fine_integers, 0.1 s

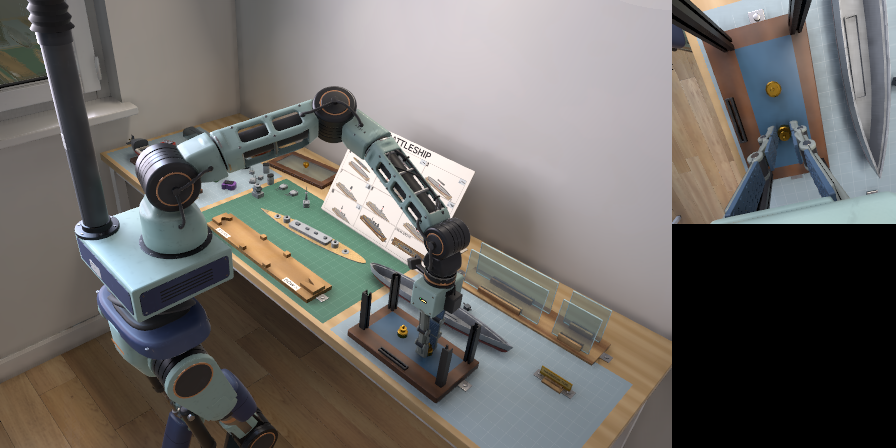R 369 -436 43, 0 0 -100, 100 5 0, 23. Base. Camera -414 -934 936, 58 60 -55, 73 -68 4
36861,-43573,4298,-21695,-22700,-80,2263,0,0,0

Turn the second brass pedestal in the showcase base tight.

36850,-43585,4299,-21690,-22709,-74,3282,-6,-16,1
